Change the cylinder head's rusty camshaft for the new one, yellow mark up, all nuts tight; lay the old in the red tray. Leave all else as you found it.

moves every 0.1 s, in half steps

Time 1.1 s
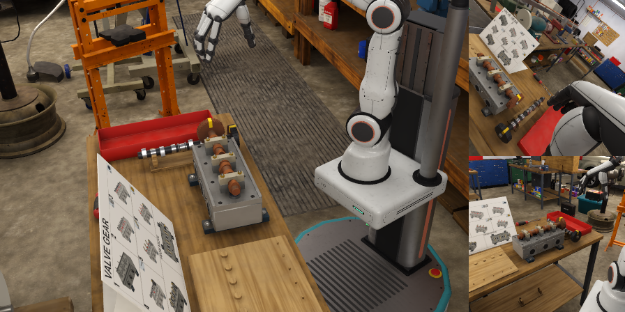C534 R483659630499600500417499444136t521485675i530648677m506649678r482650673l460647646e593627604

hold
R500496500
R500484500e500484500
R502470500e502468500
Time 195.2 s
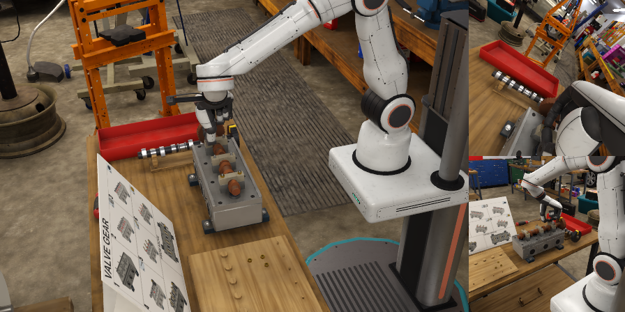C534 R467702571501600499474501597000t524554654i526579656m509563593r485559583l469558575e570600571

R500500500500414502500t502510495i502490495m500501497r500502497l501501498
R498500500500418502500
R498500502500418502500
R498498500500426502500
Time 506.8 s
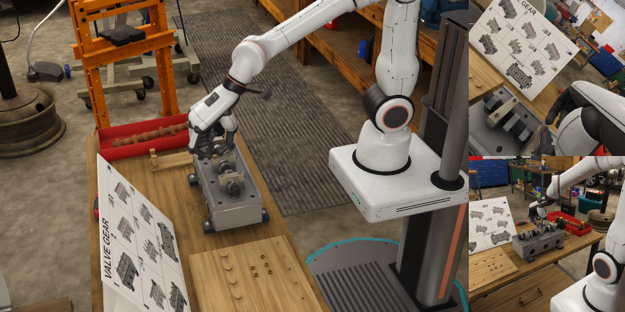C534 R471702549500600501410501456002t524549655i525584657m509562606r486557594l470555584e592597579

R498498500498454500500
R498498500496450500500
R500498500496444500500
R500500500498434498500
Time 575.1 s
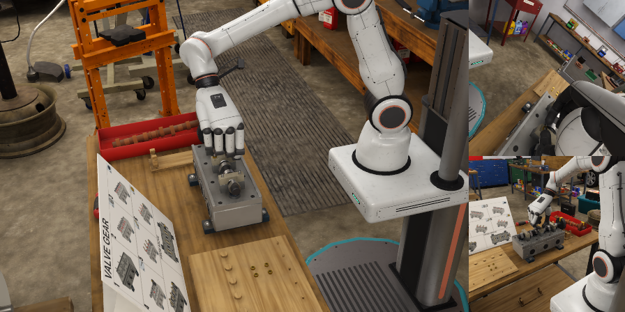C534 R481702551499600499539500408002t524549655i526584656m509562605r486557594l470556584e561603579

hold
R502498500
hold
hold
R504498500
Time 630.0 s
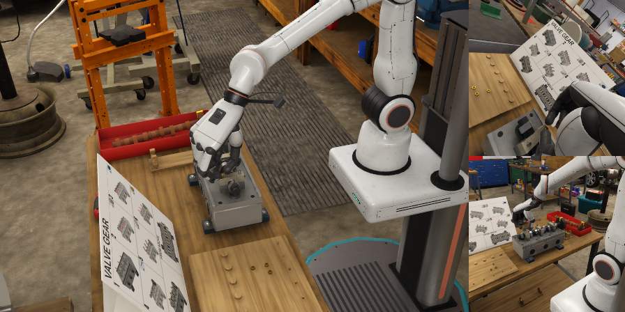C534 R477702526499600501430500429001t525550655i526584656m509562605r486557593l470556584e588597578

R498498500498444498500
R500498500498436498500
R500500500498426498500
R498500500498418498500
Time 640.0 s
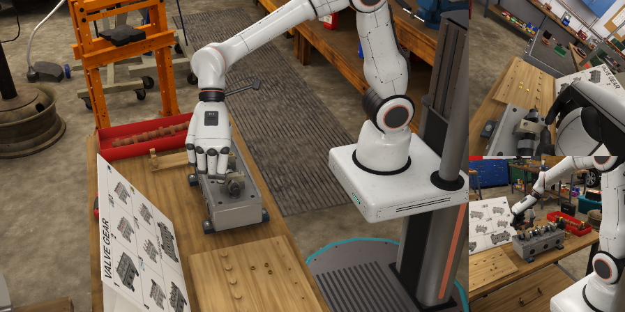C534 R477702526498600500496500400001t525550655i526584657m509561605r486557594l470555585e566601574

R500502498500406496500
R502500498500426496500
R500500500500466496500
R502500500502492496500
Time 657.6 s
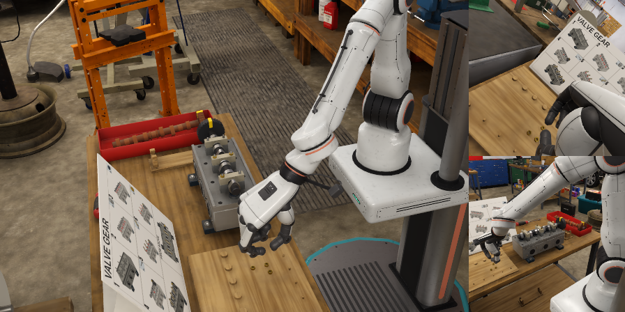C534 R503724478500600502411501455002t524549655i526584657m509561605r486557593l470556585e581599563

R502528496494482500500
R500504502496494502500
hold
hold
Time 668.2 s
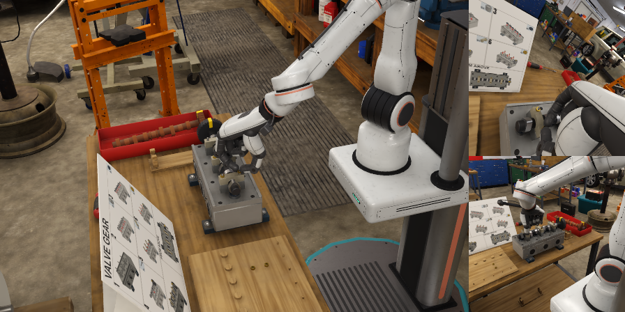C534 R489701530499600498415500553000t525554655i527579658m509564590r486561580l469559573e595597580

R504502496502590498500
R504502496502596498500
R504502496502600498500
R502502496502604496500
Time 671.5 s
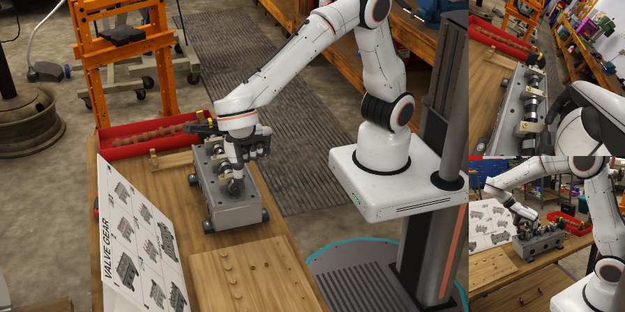C534 R489702529501600499505501600003t525549655i526585657m509563597r486559586l469558577e567603558

R502496504500398502500m500499508r500500505l501497505
R502496504500398502500t500501499m500498505r500500503l501498504
R500496504500402502500m499500503r500500503
R500494504498408502500l501500502
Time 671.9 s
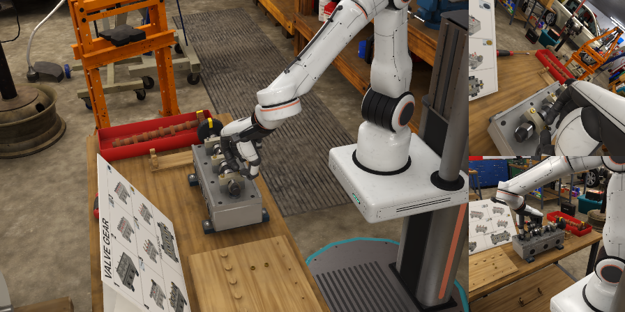C534 R489702529501600500434501575001t525549655i525584657m509561604r486559591l470555582e585597571

R498494504498412502500r500499502l500500502
R498494504498414502500r500499502l500501502
R498496504498424502500
R498496504496434504500r500499501
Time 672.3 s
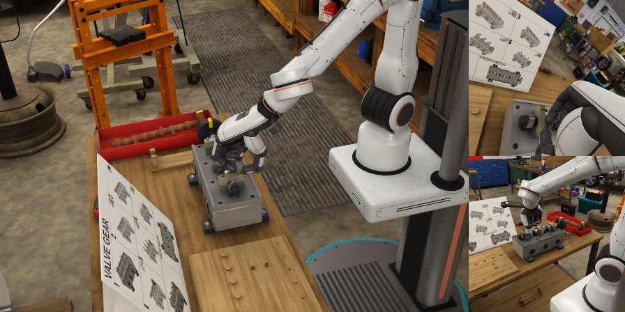C534 R489702530502600501402502521001t525550654i525584657m509562605r486558593l470555584e598597582

R498496502496442502500
R498496502498448502500
R498496502498456502500
R500498502496462502500i501499500
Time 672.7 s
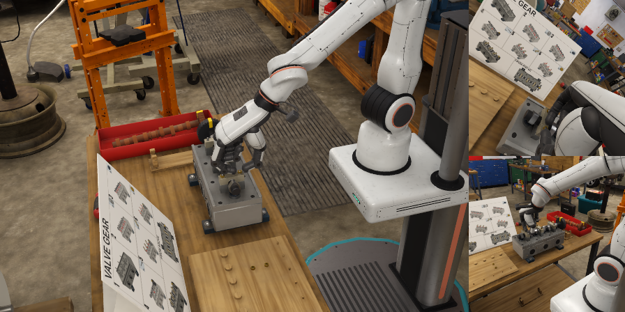C534 R488702530501600501402501481001t525550654i525584657m509562605r486557594l470555584e604598584

R500498502496464502500
R498498502498466500500
R498498500498468500500
R498498500498468500500i499500500
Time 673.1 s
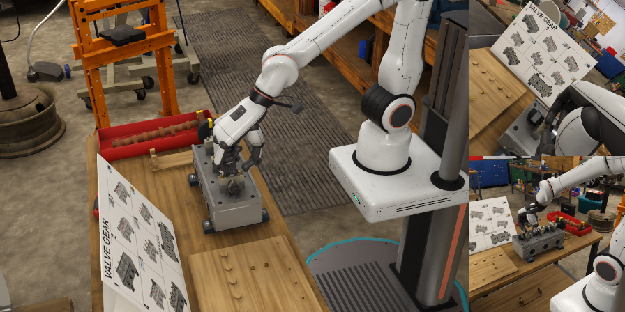C534 R488702530500600501410501456001t525550654i526584657m508562605r486557594l470555584e604598583

R498496500498466500500
R498498500498462500500
R498498500498460500500
R498498500498456500500
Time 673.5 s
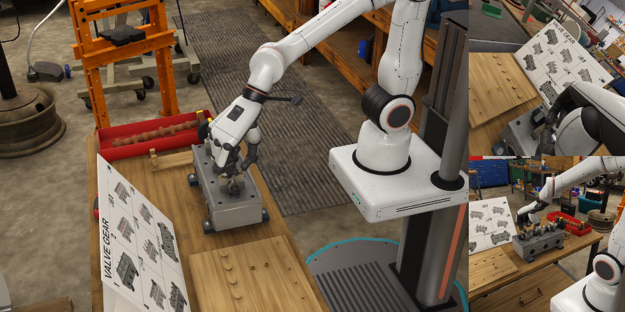C534 R488702529500600501424500435001t525550654i526584657m508562605r486557594l470555584e600597581

R500498500496450498500
R500498500496446498500
R498500500498436498500
R498500500500428498500i501500500
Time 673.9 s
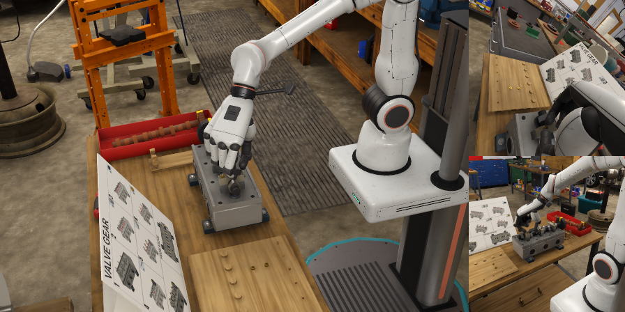C534 R488701529499600500461500408001t525550654i526584657m508562605r486557594l470555584e589597578

R498500498500418498500
R500500498500410496500
R502502498500406496500
R502502498500402496500i499500500
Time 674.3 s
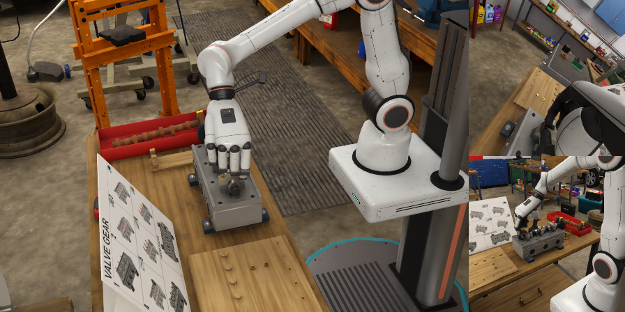C534 R487701528498600500527500404001t525550654i527584657m508562605r486557594l470555584e570600575

R502500500500426494500
R500500500502468494500
R502500500502494496500
hold
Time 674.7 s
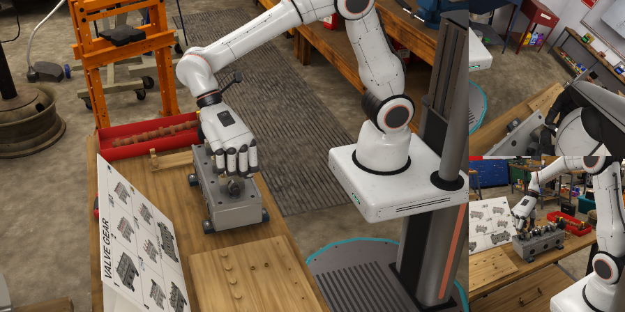C534 R487702528499600499557500418001t525550654i526584657m508562605r486557594l470555584e560603572

R502498502i500499500
Rt499504501i500495500
R502498502500504500500
R502498502500510500500t500504500i501495499
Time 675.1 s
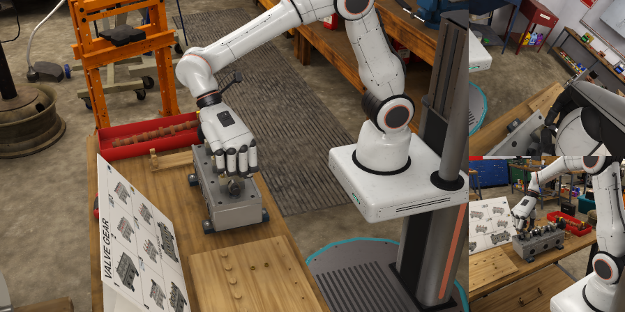C534 R488702528500600499556500417000t524552655i526582657m508562605r486557594l470555584e560603572

R502498502500516500500t500499500i500494500
R502498502500526500500i500495500m500500501
R500498504500540500500t501500499i500500499
R500500506500560502500t501504498i501498497m500500499r500500498l501500499
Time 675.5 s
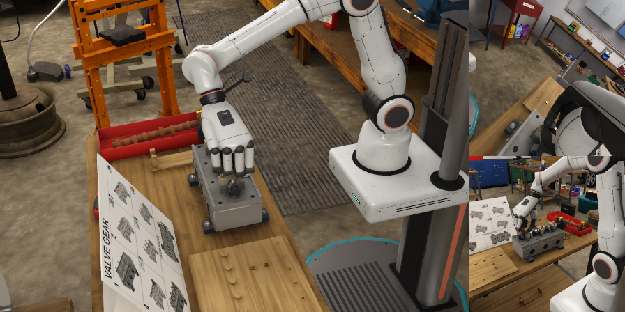C534 R488702528501600500538500407000t524552655i526578657m509561605r486557594l470555584e564602574

R500500506500582502500m500500496r500500497l501501497
R502498506500592502500t500504499i500496499r500500496
R502496504500590504500m500500496r500501496l500501497
R504496504500582506500m500501497l500500497
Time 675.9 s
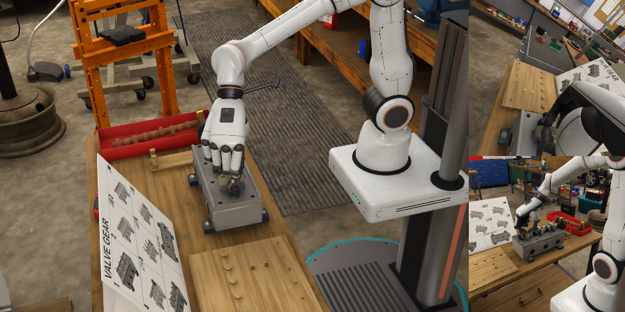C534 R487702529502600500474501403000t524553654i526578657m509561601r486558590l470556581e583597577

R504498504500572506500t501505498i501495497m500501496r500501497l500500497
R502498504500564504500t501506498i501494497m500500496r499501497
R504498502500554502500r499501497l500501498
R504498502500548504500t500506497i501493496m500500497r499501497l500501498
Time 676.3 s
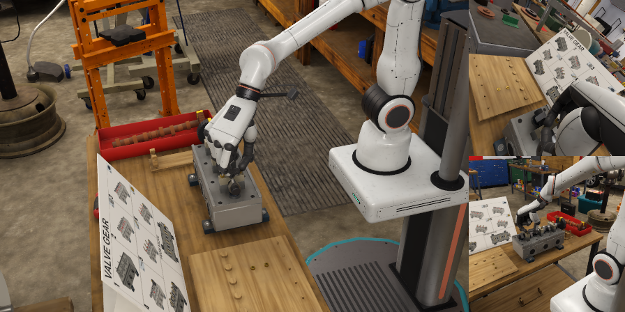C534 R487702529501600500431501427000t525554655i526579657m509562597r486559586l469557578e597597580

R504500502500542504500t501507497i502492496l500501498
R504500502502538502500t501508496i502491495m500501497r500501497l501501498
R502500500502536500500
R504500500500534502500
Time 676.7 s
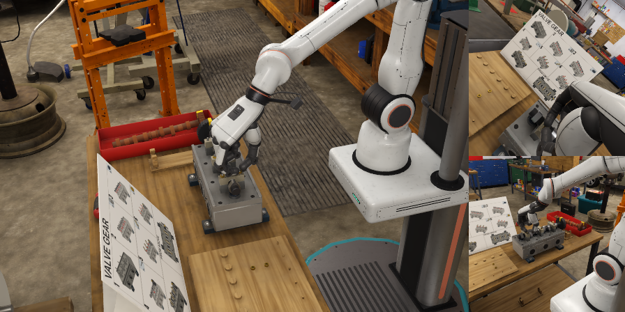C534 R488702530501600499413501452000t525554655i526578657m509563593r486560583l469558575e603597582

R504500500500532502500t501510495i502490494m500500498r500501498l500500498
R502500500502534500500
R502500500502534500500i502489494m500501497r500501497l500501498
R502498500502536502500
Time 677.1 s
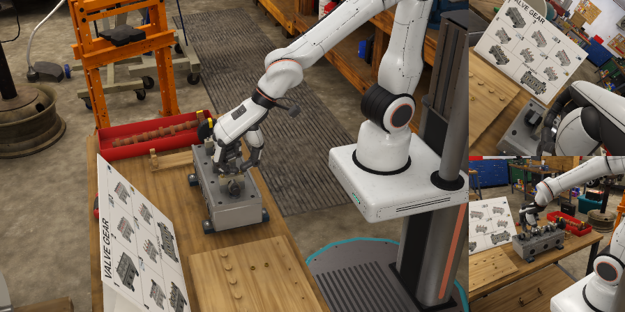C534 R488702530501600499403500476000t525554655i527578657m509563591r486560581l469559573e604598584

R502498500502540500500
R502498500502546500500
R502498500502554500500
R504498500502560502500
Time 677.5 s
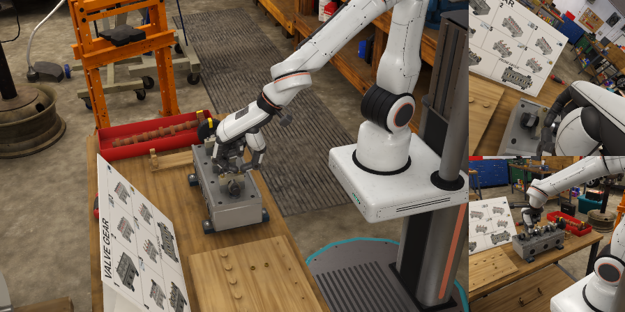C534 R488702530501600499401501511000t525554655i527578657m509564590r486561580l469559573e601597584

R504500498502572500500
R504500498502580500500
R506500496502588498500
R504502496502594498500
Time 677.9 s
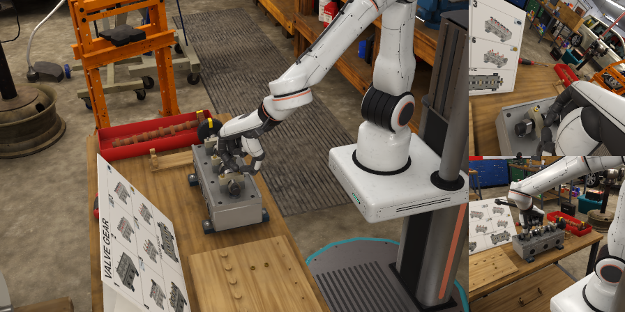C534 R489702530499600498424500565000t525554655i527579657m509564590r486561580l469559573e589597576

R504502496502598498500
R504502496502600498500
R502502496502604496500
R500502496500608496500
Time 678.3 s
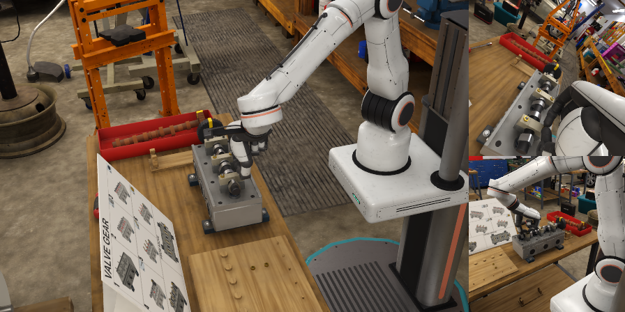C534 R490702529499600499491500600000t525554655i527579657m509564590r486561580l469559573e571602560

R500500496500608498500
R500500498500608498500
R498500498498606498500
R498500498498606498500
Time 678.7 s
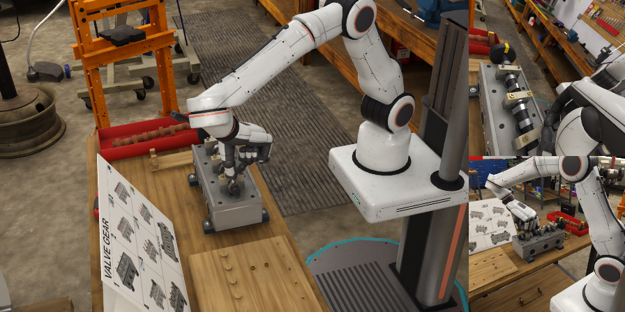C534 R489702528499600500566500575000t525554655i527579657m509564590r486561580l469559573e555609554

R498500500498608498500
R498500500498608500500
R498500502498606500500
R498500504496596500500
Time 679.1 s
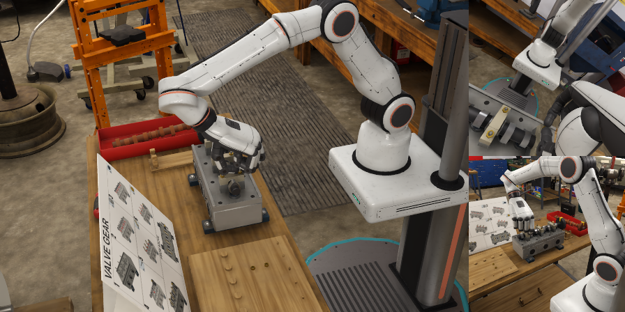C534 R489702528500600501600500503000t525554655i527578657m509564590r486561580l469559573e547612560

R500500504496564500500
hold
R502500502
hold
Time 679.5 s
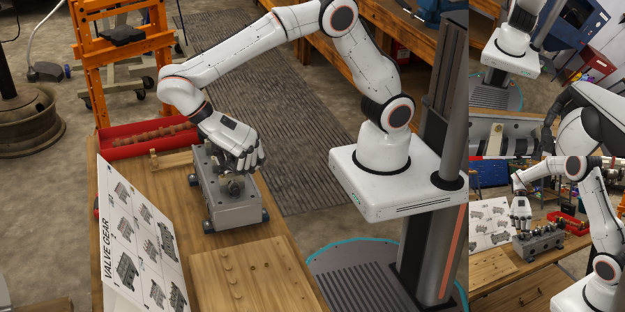C534 R488702528500600500597500475000t525554655i527578657m509564590r486561580l469559573e548610563

Rt501508496i501491495m500500499
R502500502498492500500t500503498i500496498
R502500502500480500500t500499500i500501500m500500501
R502500502500450500500m500500501
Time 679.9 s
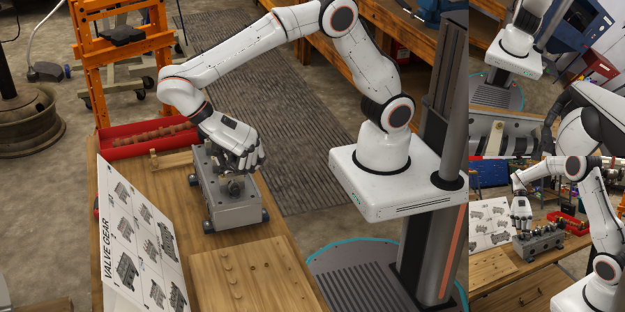C534 R488702528500600499598500482000t524554654i526579657m509564589r486561580l469559573e548611563

R504498502500418500500t500498500i500502500
R504498500500402500500t500497500i500503500
R506498502502398500500t500497500i500504500
R506500502504396500500m500499504r500499502l501498503
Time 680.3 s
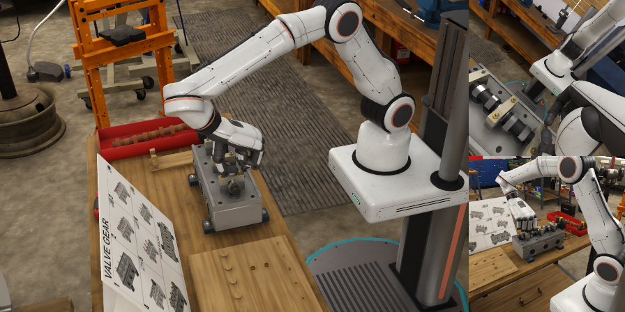C534 R489702528500600498588501548001t524551655i526582657m509564590r486561580l469559573e550611556

R504500502504394502500i499502500m500498509r500495505l501497504
R502498504504396502500m500498511r500497508l501497508
R504496504502394500500m500499510r500499505
R504498504502394500500m500500503r500500504l501499505
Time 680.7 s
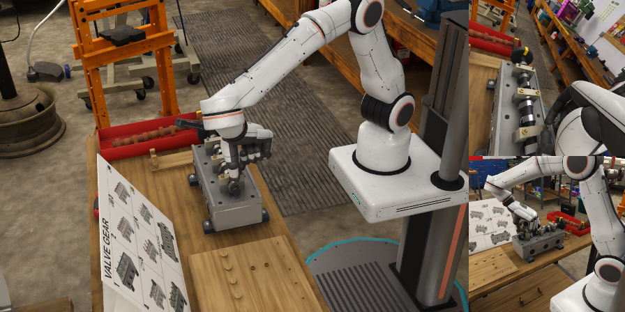C534 R489702528501600499526501596001t524550654i525584657m509561601r486557587l469556580e563605556

R502498504502396502500m500500503r500500503
R502496506500398502500m500500503r500500503l500500503
R502494506500398502500r500500503
R500494504500404502500r500500503l500500502
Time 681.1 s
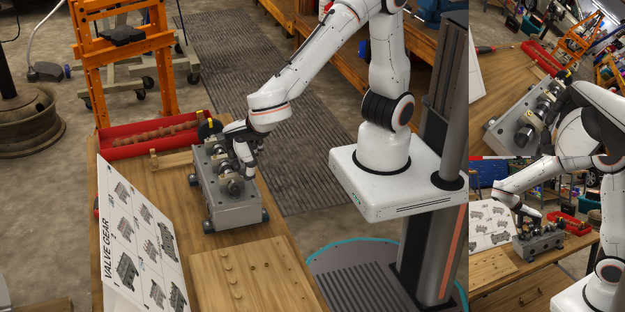C534 R489702529501600500450501587001t524550655i525584657m509561605r486557591l469556583e580598567

R500496504498406502500r500500503
R498496504498410502500
R498494504498416504500
R498496502498426504500
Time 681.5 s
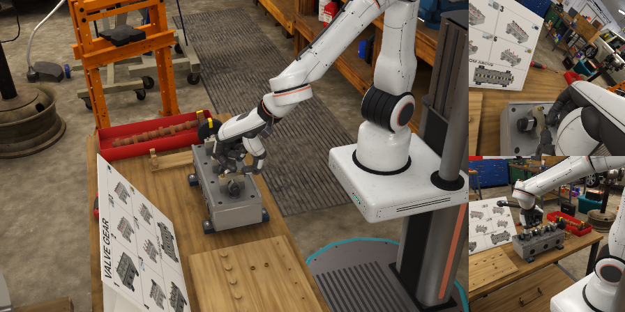C534 R489702530501600501406501535001t524550655i525584657m509561605r486557594l469555584e595597581

R498496502496432502500
R498496502496440502500
R498496504496450502500
R498498502498456502500
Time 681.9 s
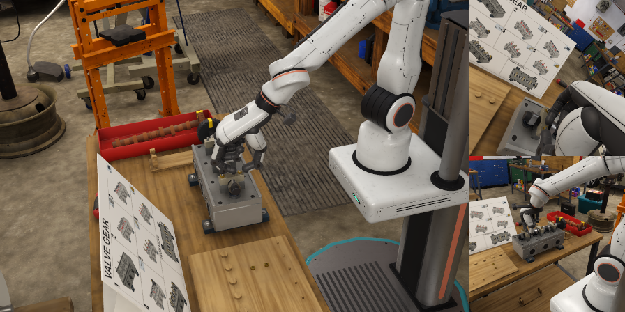C534 R488702530501600501401501490001t524550655i525584657m509561605r486557594l469555584e603598584

R498498502498462502500
R500498502498464502500
R500498500496466500500
R498498500496468500500
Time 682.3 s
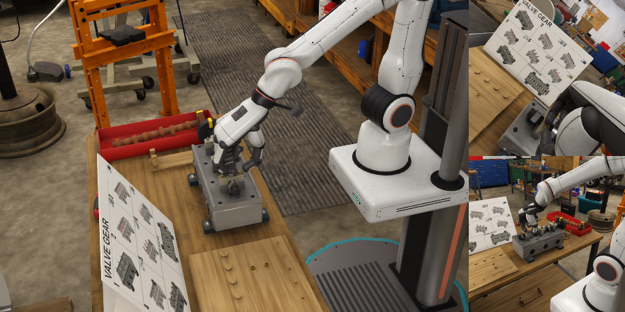C534 R488702530500600501407500462001t524550655i525584657m509561605r486557594l469555584e604598583

R498496500498468500500
R498498500498466500500
R498498500498464500500
R500500502498460500500
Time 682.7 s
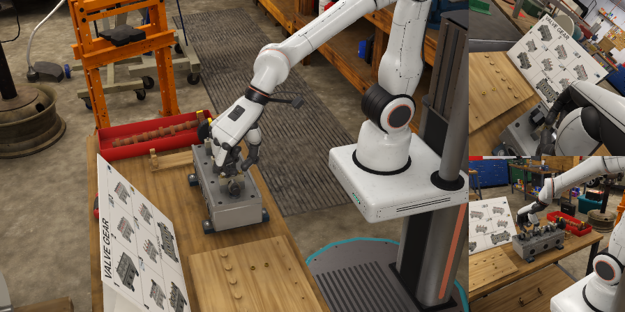C534 R488702529500600501420500439001t524550655i525584657m509561605r486557594l469555584e602597581

R500498500498456498500
R498498500498452498500
R498498500498446500500
R500500500498436498500
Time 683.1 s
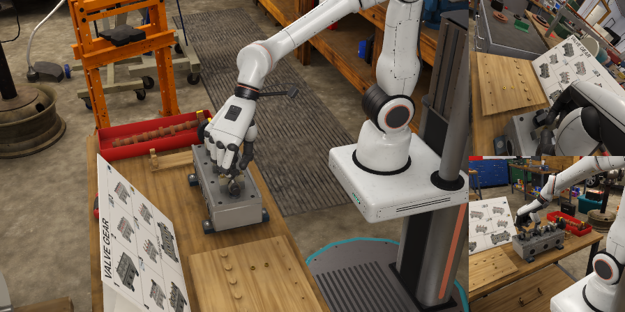C534 R487701529499600500448500414001t524550655i525584657m509561605r486557594l469555584e594597579

R500500500498430498500
R498500500498420496500
R500500500500412496500
R500502498500406496500
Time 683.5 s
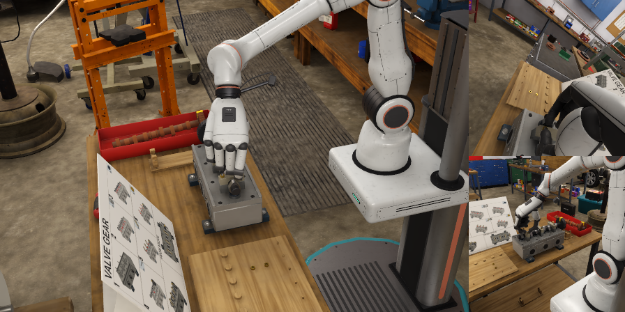C534 R487701529498600500506500400001t524550655i525584657m509561605r486557594l469555584e575599576

R502502498500402496500
R502502498502422496500
R502502500502464496500
hold
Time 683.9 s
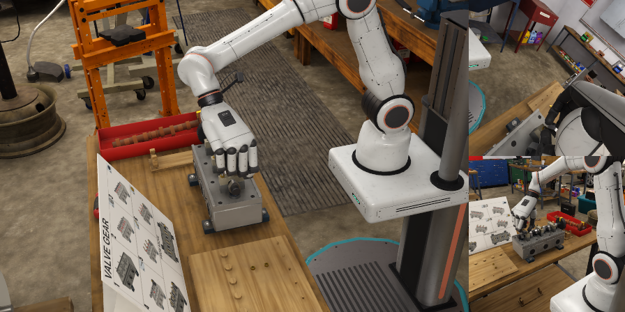C534 R487702528498600499557500418001t524550655i525584657m509561605r486557594l469555584e561603572

R502498502502500496500
hold
hold
R502498502500502500500t500505500i501495500
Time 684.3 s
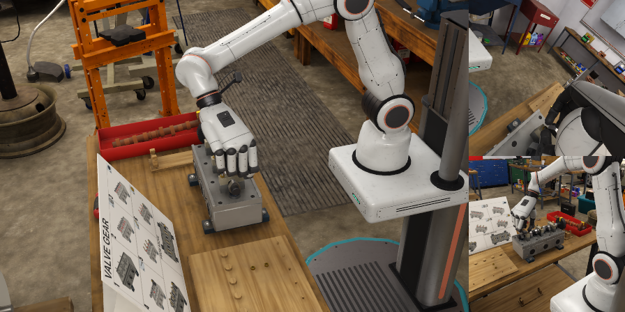C534 R488702528500600500557500418001t524550655i525584657m509561605r486557594l469555584e560604572

R502498502500506500500
R502498504500512500500i501494500
R502498502500520500500t500498500i500494500
R502500502500532500500t500499499i500499499
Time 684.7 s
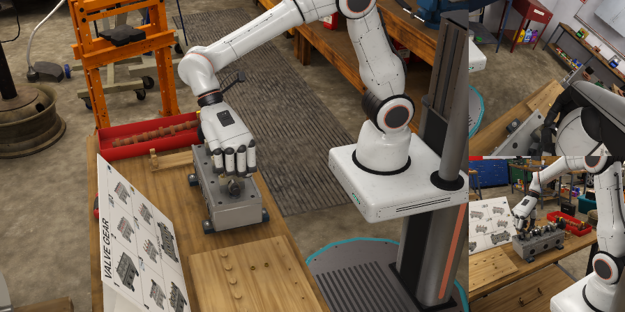C534 R487702528500600500549500413000t524553655i526579658m509561605r486557594l469555584e562603573

R500500504500546500500t501503498i501497497m500500498r500500498l501500499
R500498506500568502500m500500496r500500496l501501497
R500498506500588504500i500496498
R502496506498592504500t500504499m500500496r500501496l500501497
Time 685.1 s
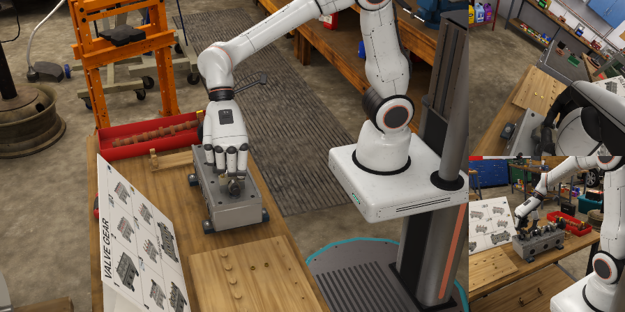C534 R487702529501600501501501400000t525553654i527579656m509561602r486557591l470556582e575599576

R504496504498586504500i500495498m500500496r500501497l500501497
R502498504500578504500t500505498i501494497m500500496r500501496l500501497
R502498502500570504500m500500496r500501497l500501497
R504498502500558504500t501506497i501493497m500501497r499501497l500500497
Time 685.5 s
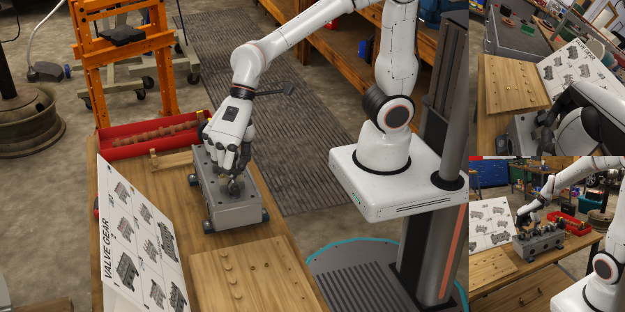C534 R487702529502600500449500414000t524554654i526578657m509562598r486558587l470557579e593597579

R504498502502552504500t501507497m500501497r499501497l500500498
R504498502502546502500t501508497i501492496m500501497l501500498
R504498502500540502500t501508496m500501497r500501497l501501498
R502500502500536502500t501509496i502491495m500501497
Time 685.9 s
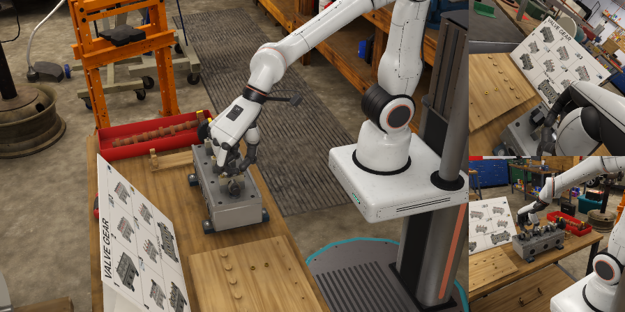C534 R488702530501600499418500442000t524554655i526579657m510563593r486559583l469558576e602597581

R502500502502534502500
R502500502502534502500t501510495i502490494m500500498r500501498l500501498
R502500502502534502500
R502498502502534500500m500500498r500501498
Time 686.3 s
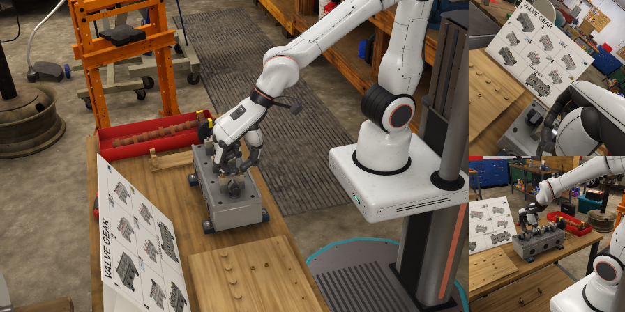C534 R488702530500600499406500466000t524554655i526579657m510563591r486560581l469559573e604598584

R502498502500534500500
R502498502500538500500
R502498502502542500500
R502498500502548500500
